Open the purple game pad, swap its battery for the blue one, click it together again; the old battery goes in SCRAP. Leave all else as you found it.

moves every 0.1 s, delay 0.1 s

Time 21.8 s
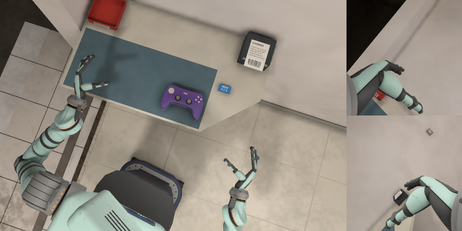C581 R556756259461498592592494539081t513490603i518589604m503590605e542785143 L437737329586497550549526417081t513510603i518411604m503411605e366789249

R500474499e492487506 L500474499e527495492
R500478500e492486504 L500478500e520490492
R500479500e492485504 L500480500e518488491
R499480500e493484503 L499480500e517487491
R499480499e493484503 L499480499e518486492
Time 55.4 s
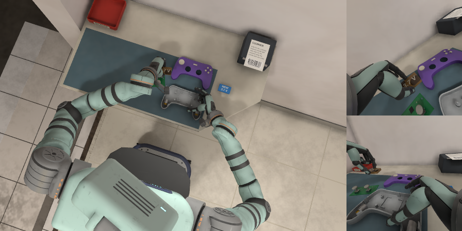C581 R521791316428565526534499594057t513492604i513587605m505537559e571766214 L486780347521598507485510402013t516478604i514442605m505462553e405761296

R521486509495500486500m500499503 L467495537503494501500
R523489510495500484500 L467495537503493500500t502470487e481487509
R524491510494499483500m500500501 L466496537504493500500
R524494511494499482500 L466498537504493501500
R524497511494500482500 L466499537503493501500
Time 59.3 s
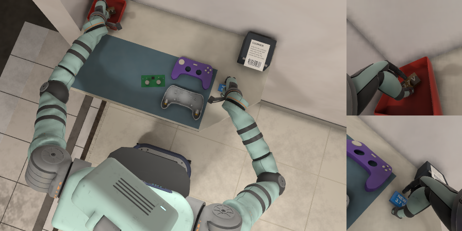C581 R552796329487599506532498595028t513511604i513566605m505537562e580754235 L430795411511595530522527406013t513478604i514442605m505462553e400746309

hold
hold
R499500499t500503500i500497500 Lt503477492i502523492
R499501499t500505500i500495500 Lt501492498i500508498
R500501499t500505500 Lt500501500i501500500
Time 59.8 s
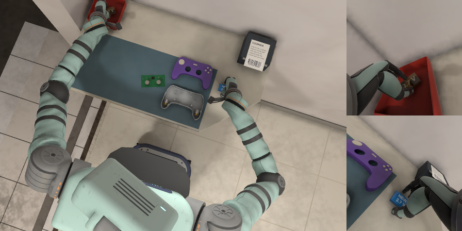C581 R552797329487599506532498595025t513513605i513565605m505537562e579754235 L430795411511595530522527406013t513478604i512441605m505462553e400746309

Rt500505500i500495500 L500498499t500502500i502499500
Ri500495500 L500493499t500502500i502499500
Rt500505500i500495500 L500487498t500503500i500499500
Rt500505500i500495500 L501478497501502501500t500507500i500495500m500500501e489494501
Rt500505500i500495500 L503472494501503502500t500514500i499488500m500501505e486493501
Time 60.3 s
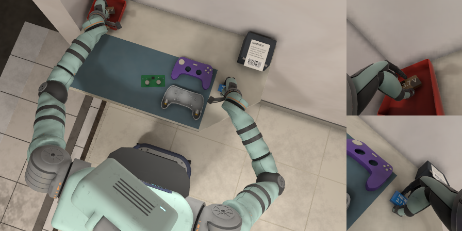C581 R552797329487599506532499595019t513516605i513558605m505537562e579754235 L430790411511595530521528406019t513482604i514438605m505462553e397744309

Rt500506500i500495500 L508475488502506504500t500517500i499483500m500502506
Rt500503499i500498499 L512482481503510506500t500518500i499481500m500501506
Rt500509498i500494498m500500499 L515487476503513508500t500518500i500482499m500500505
Rt500514497i501489497m500500497 L517490473503515509500i500490499m500499504
R500496499t501516496i502487496 L517492472503515509500
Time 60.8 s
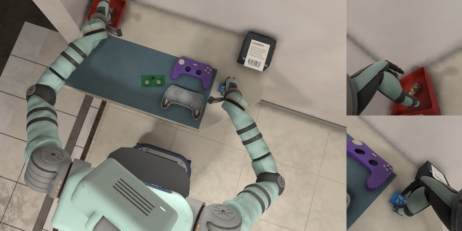C581 R552797329487599506532499595016t513518605i513556605m505537561e579754235 L437781400505594534498534406056t513507604i513412604m505464561e387745305

R499491499m500500497 L517493472503515509500
R494484498i502486496m500500497 L517493472503516509500m500500501
R485479496500500501500t501510498i501490497 L517494472503516509500
R473479492499500502500t500506499i500494498m500500497 L517496471503515509500
R462483490499499503500i500494499 L516499471503515509500e490495498
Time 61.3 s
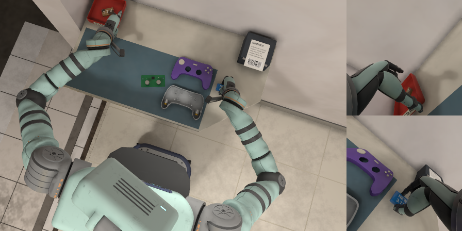C581 R545789327486599505533500595016t513519604i513556605m505537557e579754237 L446778386499592539466536413059t513509604i513412604m505463562e380744302

R455490489499499503500m500500498 L517500472503515509500e491494499
R452496488499500503500i501493499 L517501473503515509500
R452500487499500504500 L517501473504516509500
R455503488498499504500e478511507 L517502472503516509500
R463505490499499503500t500508499i501491498m500501499e481509506 L517502471503515509500
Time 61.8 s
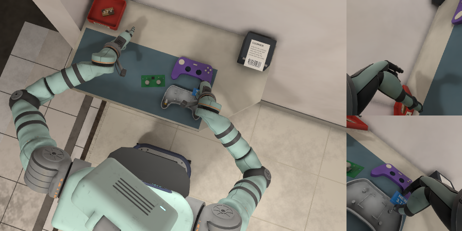C581 R520788321479598503532504595016t513518604i513557605m505537555e568761241 L455780371495589546437533430059t513509604i513412604m505463562e376742301

R472505492499500502500t501507499i501492498e484508504 L516502472503515509500
R482506494499500502500t501506499i501493498 L517502472503515509500
R491505497 L517501472503515509500
R497503498 L517502472503515509500
Rt500507499 L517502472503515509500
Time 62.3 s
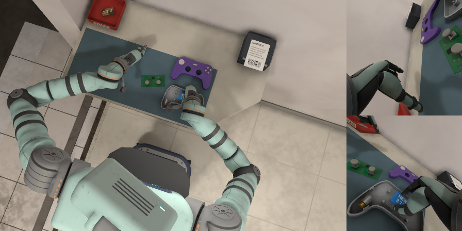C581 R510791319477597502531505595017t513518605i513556605m505538554e563764242 L464781356494584554415523453059t513509604i513412604m505463562e376741302

R501500499 L517502471503515509500
L517503472503515509500
L517506472503515509500
L516508472504515509500
L515510473503515508500
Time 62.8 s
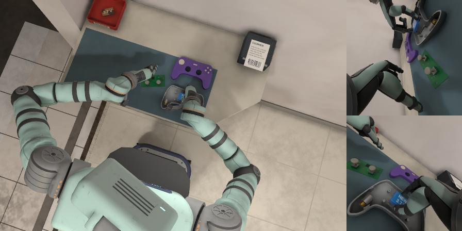C581 R510792319477597502531506595017t513518605i513556605m505538554e563764242 L473785341496579561402510481059t513509604i513412604m505463562e380741304

L515511475502513508500e511500507
L511509481502510506500
L507505487502507504500
L503502493
hold
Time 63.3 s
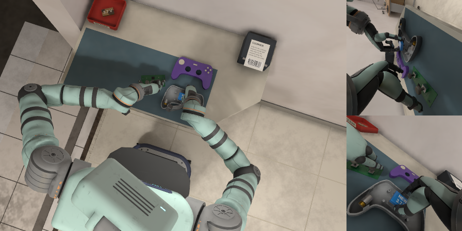C581 R511792319477597502531506595017t513518605i513556605m505538554e563764242 L479789333499577564400500497059t513509604i513412604m505463562e384742306

hold
L500498500
L500499500t500494501i500503501
R500501500500501499500 L501504499t500492501i500505501
R501504500500501498500 L501510499
R500505499500501498500 L501514500t500495500i500505500
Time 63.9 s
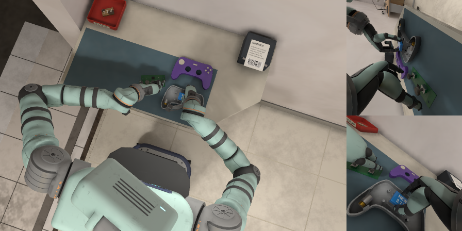C581 R511793319478598502532505595017t513518605i513556605m505538554e562764242 L479791333498577564400500497051t513503605i513416605m505463562e384743305

R500505499 L501514500t500496500i500504500
L500510500t500496500i500505500
R501501499 L500506499t500495500i500505500
R502500500 Lt500495500i500505500
R502499500 Li500504500
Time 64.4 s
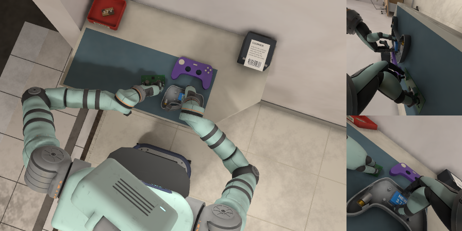C581 R511795319479598502533505594017t513518605i513556605m505538554e562765241 L479797333498577564400500497041t513497605i513424605m505463562e385746303

R500499500500500496500 Lt500496500i499505500
R499500499500500492500 Lt500501500i499500500
R498500499501501493500 Lt500495500i500505500m500500499
R498500499503501496500 Lt501490500i501510500m500500497
R499500498503501498500 Lt501485500i501514500
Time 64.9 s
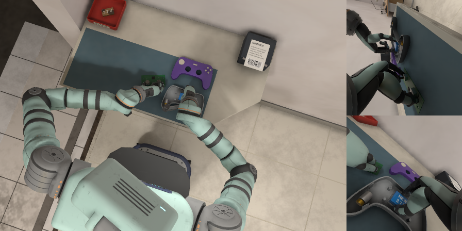C581 R511796320488599503534501594017t513518605i513556605m505538554e559765242 L479797333498577564400500497038t512496604i513426605m505463562e385746303

R500500498502501499500 Lm500500497
R500499498502500499500 Lt501485499i501514499m500500497
hold
R500499499500500500500 Lt501486499i501515499m500500497
hold
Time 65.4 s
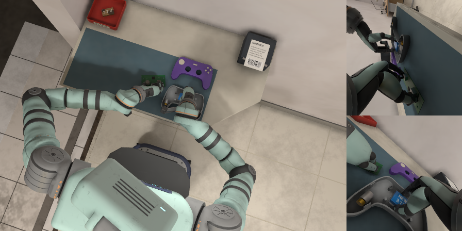C581 R511796319490599507534497594017t513518605i513556605m505538554e559766242 L479797333498577564400500497037t512494605i513427605m505463558e385746303

L500495499
L500491499m500500498
L500486500
L500483500
L500485499m500499498
